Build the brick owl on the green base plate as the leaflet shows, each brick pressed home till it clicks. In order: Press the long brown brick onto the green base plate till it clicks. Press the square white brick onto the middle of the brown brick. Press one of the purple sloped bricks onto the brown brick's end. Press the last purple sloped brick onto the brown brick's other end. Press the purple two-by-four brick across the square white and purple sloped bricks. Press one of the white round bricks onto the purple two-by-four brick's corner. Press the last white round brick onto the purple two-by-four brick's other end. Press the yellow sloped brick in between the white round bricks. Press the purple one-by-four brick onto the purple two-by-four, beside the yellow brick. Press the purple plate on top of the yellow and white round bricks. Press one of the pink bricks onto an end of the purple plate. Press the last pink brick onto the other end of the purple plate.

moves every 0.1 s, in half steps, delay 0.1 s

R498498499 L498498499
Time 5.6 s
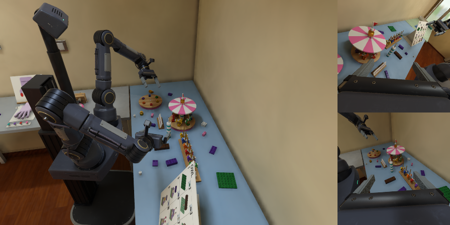C538 R483673430525542587596497474110e406601386 L472682551542551425434461436110e404602553

R498494499 L498494499
R498482499e500484500 L498482499e500484500
R496466501e500466500 L498466499e500466500
R496452501e500456500 L498454499e500456500
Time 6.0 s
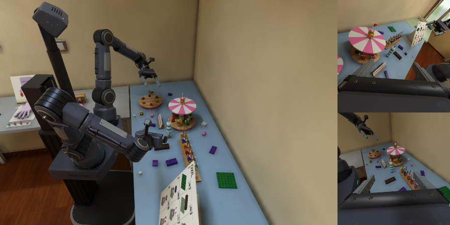C538 R484670430525542587596497474110e406600386 L472679551542551425434461436110e404601552

R498444499e495454502 L496446499e495454496
R498448499e496456501 L496448499e497454497
R498454499e498458499 L497452501e499456497
R498458499e501458498 L498456499e502458501
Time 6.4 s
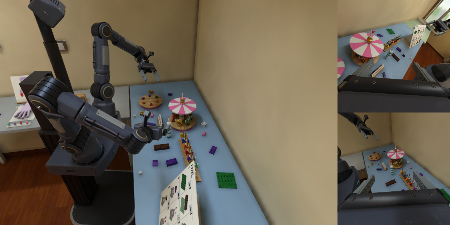C538 R483660430525542587596497474110e405591386 L471669551542552425434461436110e403591552

R498458499e502458501 L498456499e500458500
R496460499e502458501 L498460499e501458503
R498458499e500458500 L497458501e502458501
R498460499e503458499 L498462499e503458503
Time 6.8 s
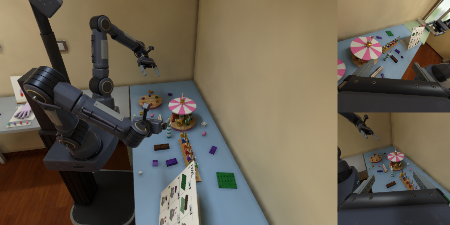C538 R483651430525542587596497474110e405582386 L472660551542552425434461436110e403582552

R498472499e509462499 L498472499e504462506
hold
hold
hold
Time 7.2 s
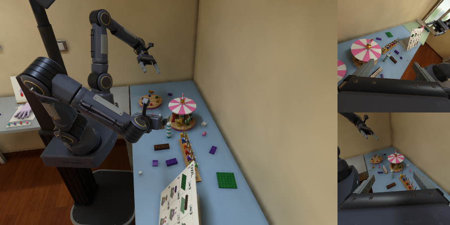C538 R484647430525542587596497474110e406575386 L472656551542552425434461436110e404575553

hold
hold
R496522516496496501500
R498550533490492503500
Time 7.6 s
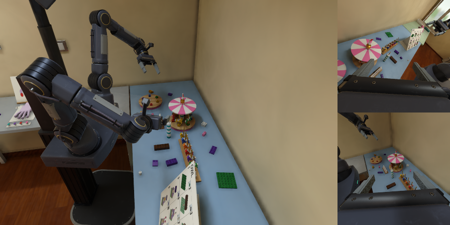C538 R484647430525542587596497474110e406575386 L472656551542552425434461436110e404576553

R499576549488490504500 L498498499
R500584553486488503500
R498590557483486505500
R500594558482486504500
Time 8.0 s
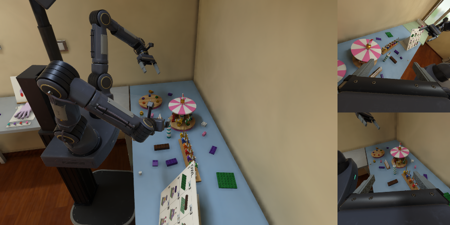C538 R484663441517551585598497482110e416578386 L472656551542552425434461436110e404576553

R500592558482486502500
R500594559482486502500
R500594558482488502500
R499592555482488502500
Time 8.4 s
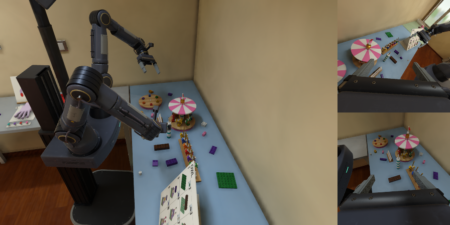C538 R484683453507561579600498493110e433584390 L472656551542552425434461436110e404576553

R499592555483488500500
R502592554483486500500
R502594554483486500500
R500596553481488499500
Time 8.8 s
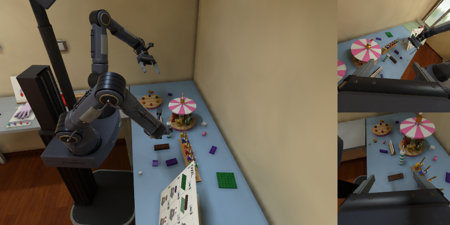C538 R485703465499571571600499503110e449594398 L472656551542552425434461436110e404576553

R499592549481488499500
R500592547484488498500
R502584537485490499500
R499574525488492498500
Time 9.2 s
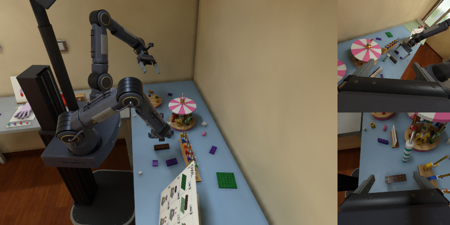C538 R485723476493579561599500512110e462606412 L472656551542551425434461436110e404576553

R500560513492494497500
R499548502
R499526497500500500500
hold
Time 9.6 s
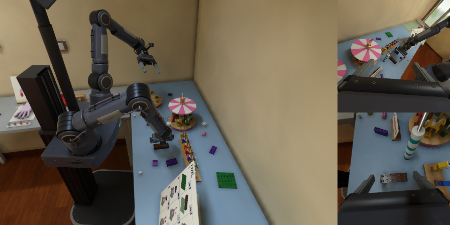C538 R485735478491582557599500516110e468616419 L472656551542551425434461436110e404576553

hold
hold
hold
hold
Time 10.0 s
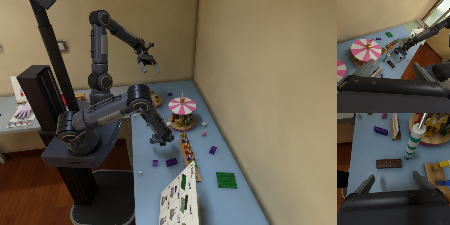C538 R485736478491582557599500516110e469617419 L472656551542551425434461436110e404576553

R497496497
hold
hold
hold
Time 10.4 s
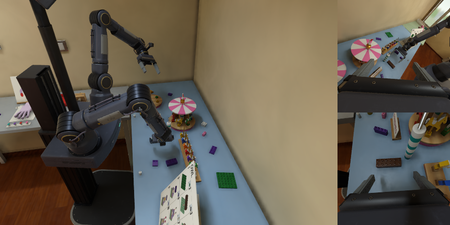C538 R485735478491582557599500516110e468617419 L472656551542551425434461436110e404576553

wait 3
R499468497 L502522477507490505500
R499440496500504500500 L505546457516480510460
R497432484502516501500 L506560443520474514460
R496444469504530499500 L506564443522470515460
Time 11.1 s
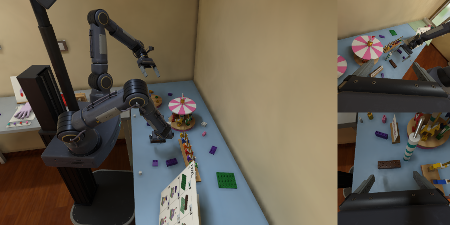C538 R485728478493582557599500513110e466611419 L473662546545558433442462428110e402574550

R499456455504538499500 L509566441522470515500
R498462448504540499500 L509568441522470515500
R497468444504538499500 L508568443522470515461
R498474442504538499500 L505568444522470515500
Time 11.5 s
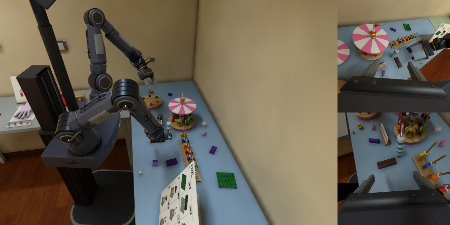C538 R485719468509580559599500486110e460603405 L475677533551572453463469413073e398573546

R498476442504538499500 L505566444524470515500
R495480443504536499500 L504562448522470515500
R494480440504536499500 L504564448522470515500
R495480438505536498500 L504566448522470515500
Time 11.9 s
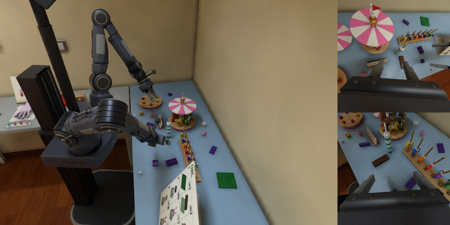C538 R485714456525578557592500460110e452607380 L476691522549584476486481403056e406575551

R497480437505538498500 L507564447522470515500
R499480434505540498500 L503566444522472515500
R498480435504540495500 L503568439519478511500
R497480437504538495500 L504574436513484505500e654596456
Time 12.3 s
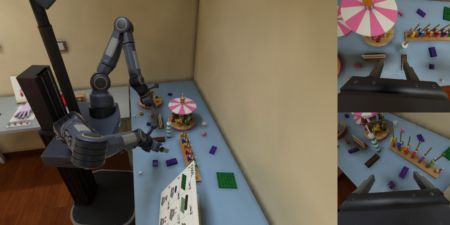C538 R484710443541576550577500437110e439620355 L477705510542591499507496400056e434586555

R496482435503538497500 L508582433506492502500e638606448
R496482435503538497500 L507586434502498501500e616608444
R495482437501538496500 L505584446
R494482436501540496500 L502580460
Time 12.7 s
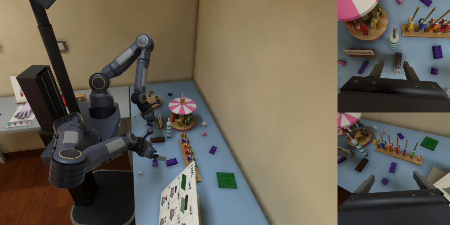C538 R484706429556574538557500418110e425627344 L479722495540591505512500401056e463607545

R494482436502538494500 L501566479
R494482436502538494500 L498552493
R495484438501536496500 L498532499
R495486449501530496500
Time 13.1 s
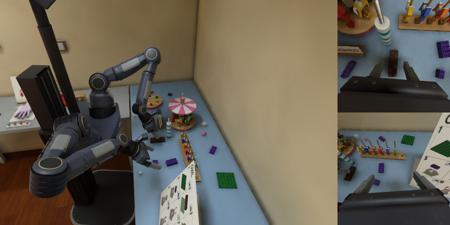C538 R483703415566571522532500405110e412629339 L479735491540591505512500401056e474623538

R496490469499518497500 L499500502
hold
R497498501500502500500
hold
